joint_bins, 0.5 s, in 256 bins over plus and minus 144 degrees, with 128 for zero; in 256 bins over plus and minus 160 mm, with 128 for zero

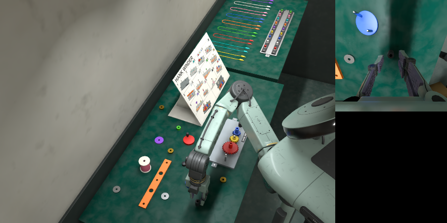R joints 23 108 -79 139 110 -84 -1, 420 235 63, 0 0 -100, -89 -47 0, 38. Torso joints 603. Base. Camera -140 713 1361, 57 -38 -73, -60 -80 -6

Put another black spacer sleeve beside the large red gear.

128 128 128 128 128 128 128 81 128 128 128 128
